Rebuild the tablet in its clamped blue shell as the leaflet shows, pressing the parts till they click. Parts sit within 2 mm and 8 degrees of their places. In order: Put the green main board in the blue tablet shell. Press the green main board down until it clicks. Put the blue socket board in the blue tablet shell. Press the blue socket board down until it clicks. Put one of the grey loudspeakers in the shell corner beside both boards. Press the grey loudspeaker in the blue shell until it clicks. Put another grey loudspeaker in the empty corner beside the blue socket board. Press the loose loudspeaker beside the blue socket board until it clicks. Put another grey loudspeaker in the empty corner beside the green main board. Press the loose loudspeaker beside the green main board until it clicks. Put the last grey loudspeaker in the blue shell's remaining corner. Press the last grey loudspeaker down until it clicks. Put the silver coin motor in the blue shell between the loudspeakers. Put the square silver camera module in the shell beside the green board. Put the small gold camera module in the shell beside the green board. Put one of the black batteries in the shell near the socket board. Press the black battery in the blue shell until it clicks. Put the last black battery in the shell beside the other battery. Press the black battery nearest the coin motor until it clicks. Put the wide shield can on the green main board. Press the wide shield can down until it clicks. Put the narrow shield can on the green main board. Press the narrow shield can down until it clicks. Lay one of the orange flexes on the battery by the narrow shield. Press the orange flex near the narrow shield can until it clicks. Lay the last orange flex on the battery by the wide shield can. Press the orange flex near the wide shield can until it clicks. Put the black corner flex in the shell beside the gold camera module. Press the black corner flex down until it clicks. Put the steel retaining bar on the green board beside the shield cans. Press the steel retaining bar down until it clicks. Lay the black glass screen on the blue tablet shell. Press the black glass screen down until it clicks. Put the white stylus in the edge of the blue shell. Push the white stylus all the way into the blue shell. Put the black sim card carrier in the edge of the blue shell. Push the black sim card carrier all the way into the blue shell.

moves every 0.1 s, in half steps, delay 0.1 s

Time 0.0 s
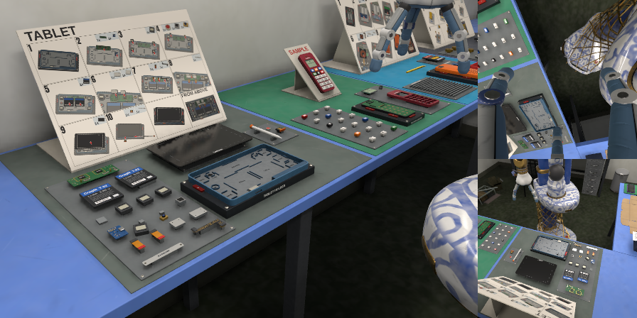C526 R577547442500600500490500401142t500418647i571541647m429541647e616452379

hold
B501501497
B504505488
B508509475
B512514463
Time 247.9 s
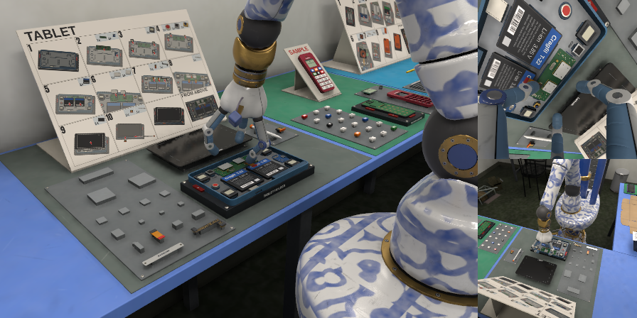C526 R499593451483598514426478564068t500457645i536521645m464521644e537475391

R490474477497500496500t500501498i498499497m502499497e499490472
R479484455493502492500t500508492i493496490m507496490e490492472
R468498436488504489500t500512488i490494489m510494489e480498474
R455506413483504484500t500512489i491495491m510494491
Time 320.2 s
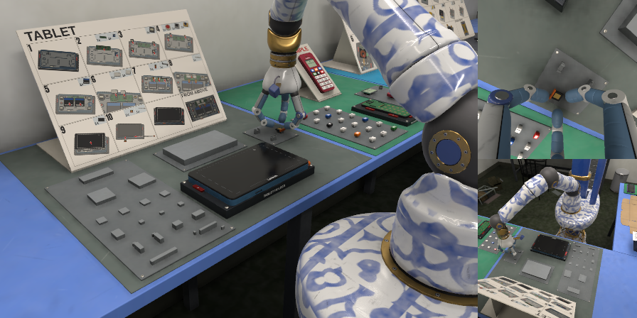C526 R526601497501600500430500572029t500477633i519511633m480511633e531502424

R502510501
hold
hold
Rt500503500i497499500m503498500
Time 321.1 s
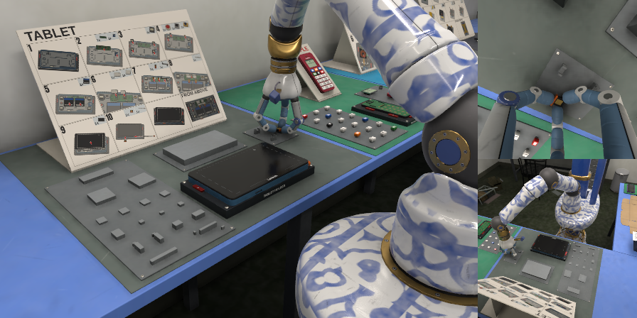C526 R526603497500600501430499572016t500485633i515508633m487508633e531503424

Rt500501498i497499497m503499497
Ri498499497
Rt500501499m503499498
Ri498499499
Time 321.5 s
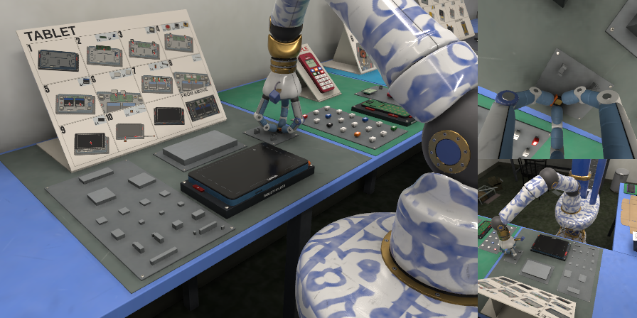C526 R526603497500600501430499572014t500485631i514508632m487507632e531503424

hold
hold
R500490500
R500478500
R499462497
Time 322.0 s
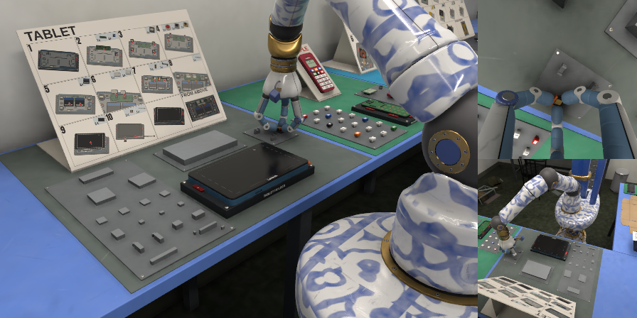C526 R526601497500600501430499572014t500485631i514508632m487507632e531502424

R497450494
R482456482
R466472466499500502500
R443488445501500503500
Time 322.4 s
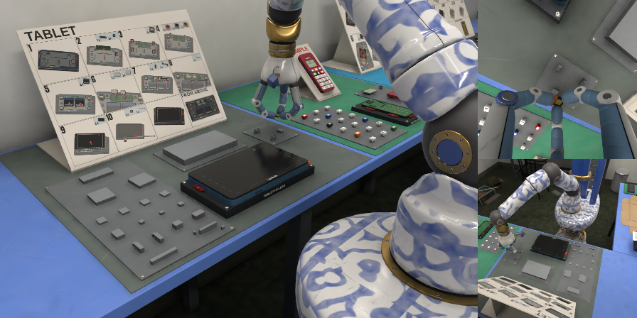C526 R524593494500600501430499572014t500485631i514508632m487507632e531498420

R425496424502500505500
R413500412502500505500e470466437
R409500407502500505500e468470436
R405502405500500504500m502499499
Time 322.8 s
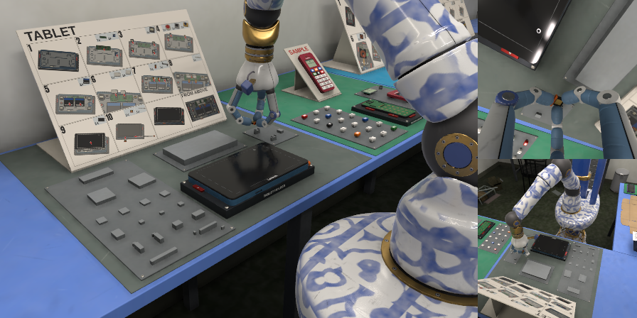C526 R505593476496600503430495572014t500485631i514508632m487507632e525489406

R407500406500500504500
R413500412502500505500
R422500421502500505500t500500501
R437500435500500504500
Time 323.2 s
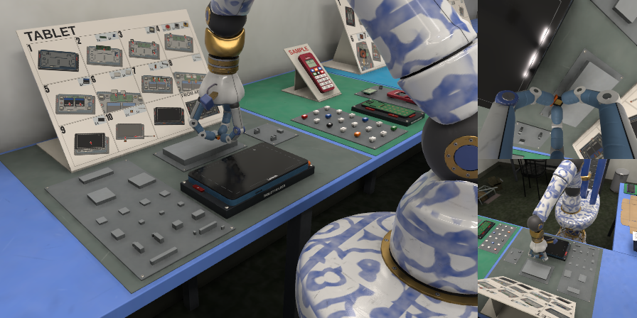C526 R487593458492600505431491572014t500485632i514508632m487507632e521485394

R450502449
R464500465501500503500
R477500479t500501499
R491500491499500502500
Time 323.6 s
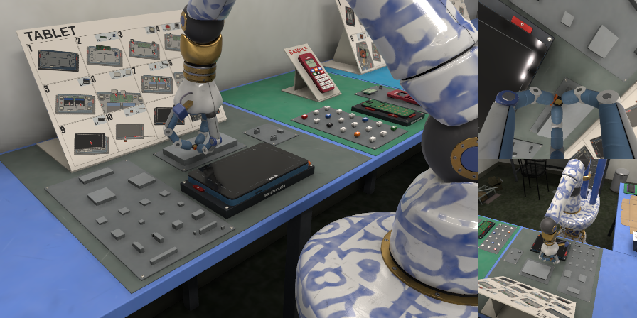C526 R479593450491599506431489572015t500485632i514508632m487507632e519484390

R497500496
hold
hold
B496500500
B485500500
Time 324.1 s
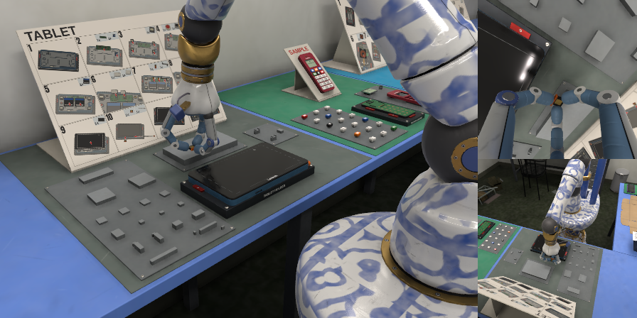C526 R478593450490599505431490572014t500485632i514508632m487507632e520484389

B470500500
B456500500
B447499499
B443499499
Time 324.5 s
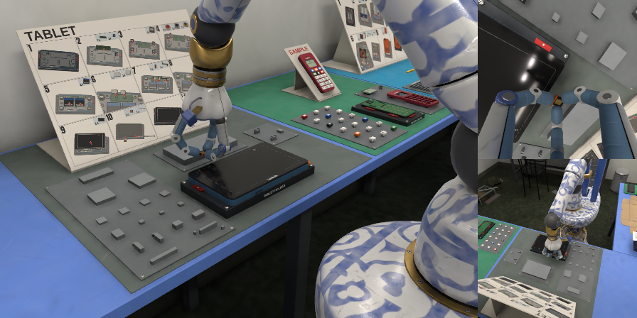C526 R488593440490599505431490572014t500485632i514508632m487507632e531484378

B444499499
B451500500
B462500500
B477500500
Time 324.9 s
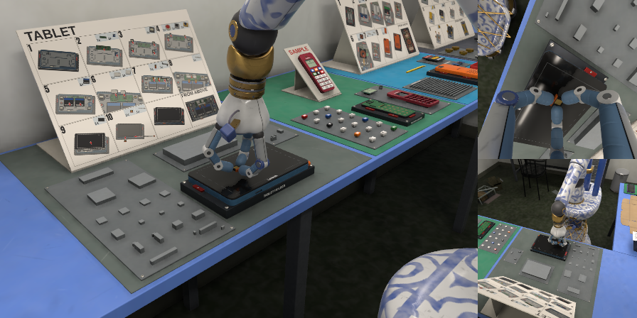C526 R503593424490599505431489572014t500485632i514508632m487507632e545484363

hold
hold
hold
hold
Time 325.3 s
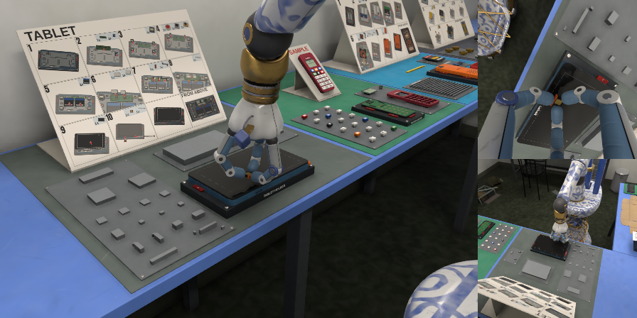C526 R505593422490599505431490572014t500485632i514508632m487507632e547484361

hold
Ri498498499
hold
hold
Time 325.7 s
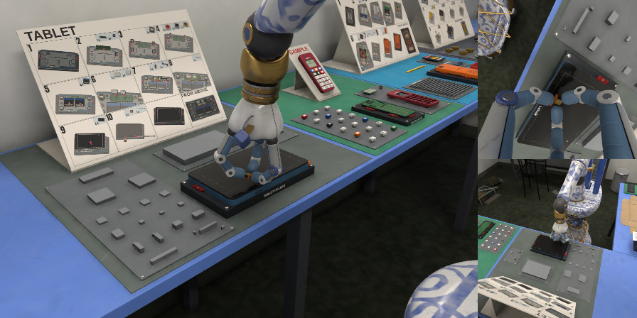C526 R506593422490599505431490572014t500485632i514507632m487507632e547484361

R500504504496500495500
R501508507492500489500
R499510511490500485500
R500510509491500486500
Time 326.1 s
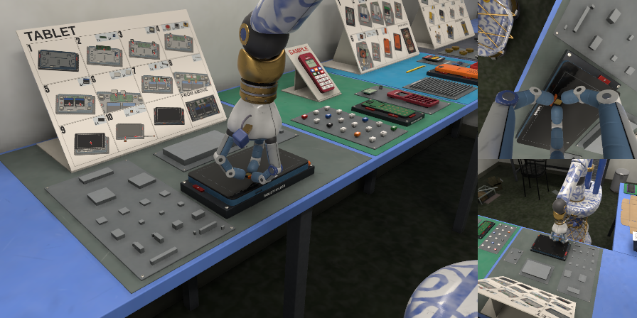C526 R506594422495600501431496572014t500485632i514507632m487507632e543488364

R501512507493500492500m501500500
R501512503i498500499
Ri499500500
R501502498t500499500i501500500m500500499
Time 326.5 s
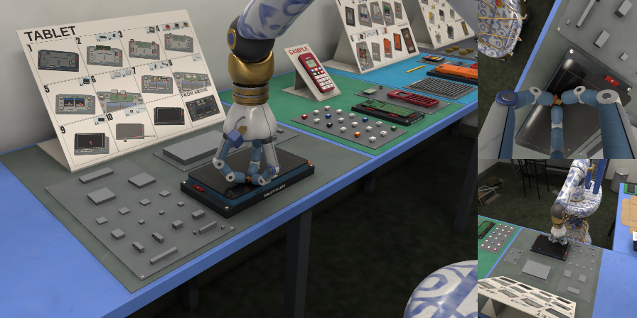C526 R506596424500600497431502572014t500485632i514507632m487507633e541491366

Rt500498500i502500500m499501500
R500500500t500497500i502501500m498501500
Rt500497500i503502500m497502500
Rt500496500i503502500m496503500
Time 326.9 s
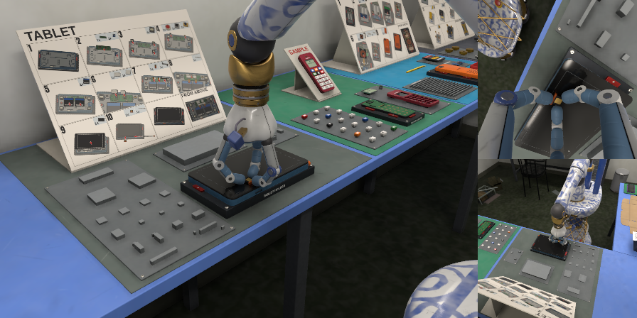C526 R506597423500600497431502572018t500483632i516508633m486507632e541491366

Ri502502500
hold
hold
Rt500499501i500501500
hold
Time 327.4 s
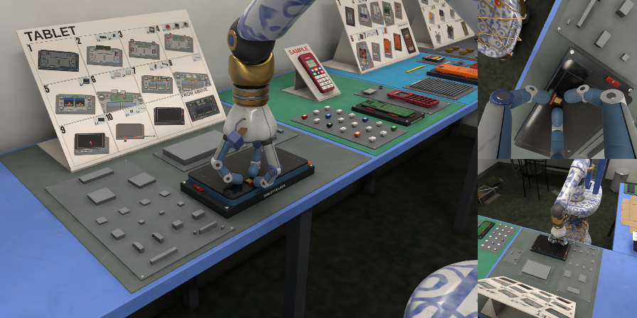C526 R506597423500600497431502572026t500479633i518510633m482510632e541491366

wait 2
R500498500
R500488500
R500478500502498501500t500498500i502501500m497502500
R500478500506488505500
R502484501511474508500
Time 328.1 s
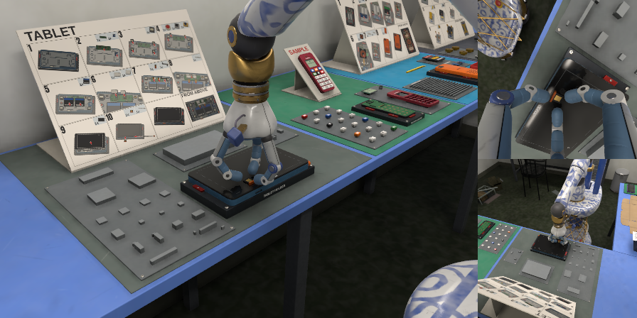C526 R506594423500600498430501571028t500478633i519511633m481511632e543488365

R502492501522458514500i501501500
R500494500531442518500
R501494498539432520500
R503496499545428517500
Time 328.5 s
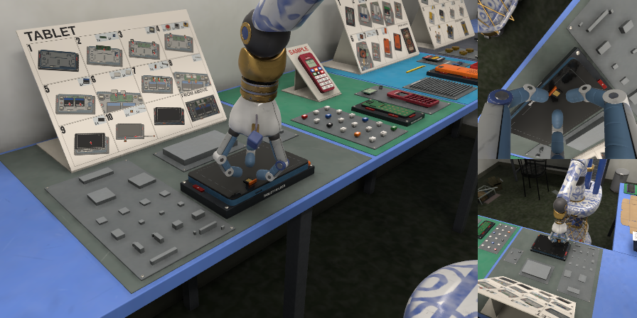C526 R505592424487598513411483542031t500477633i520512633m479512632e552481361

R503496499548432512500
R503496499545438508500
R500496500540450505500
R500498500534462504500
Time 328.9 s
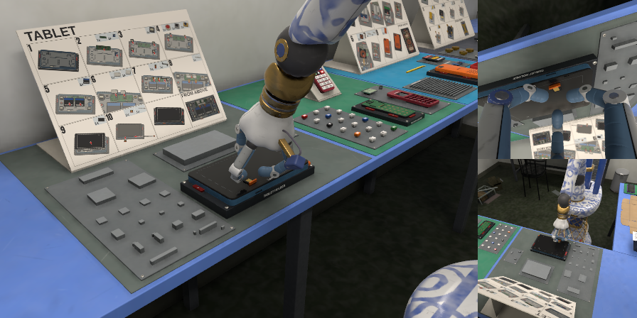C526 R505592424468589533405471489031t500477633i520512633m479512632e562476362

R500498500524474501500
R500498500513486500500
R500500500506494501500
hold
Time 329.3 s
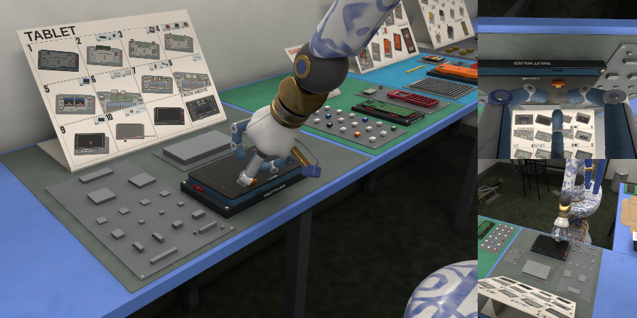C526 R505591424462583540409473469031t500477633i520512633m479512632e565475363

R500500500
hold
R500500500500498500500
R501504498500494500500
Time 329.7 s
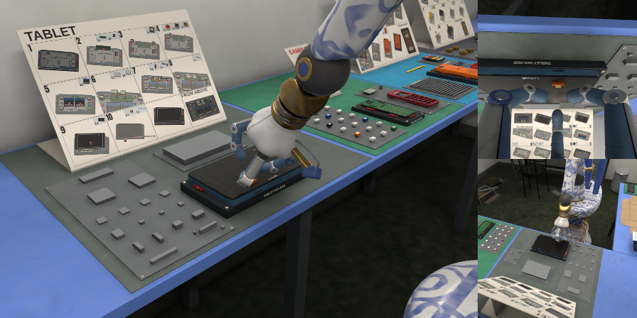C526 R505591424461583540409473468031t500477633i520512633m479512632e565475364

R501508498501490498500
R501512498501488498500
R499516497500488500500
R501516498
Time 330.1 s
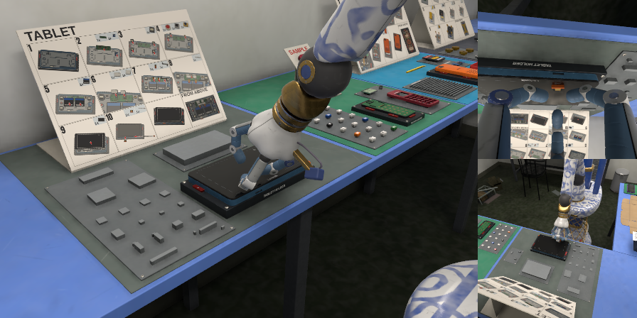C526 R505593424459583538411474462031t500477633i520512633m479512632e567476368

R501512498
R501508498
hold
hold
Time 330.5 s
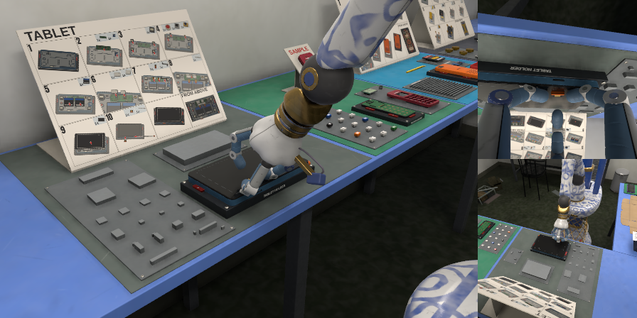C526 R505595424458583537412474460031t500477632i520512632m479512632e567477369

Rt500503500i498498500m502499500
Rt500505500i496497500m504497500
hold
Rt500504500i496497500m504498500
Rt500499500i500499500m501500500
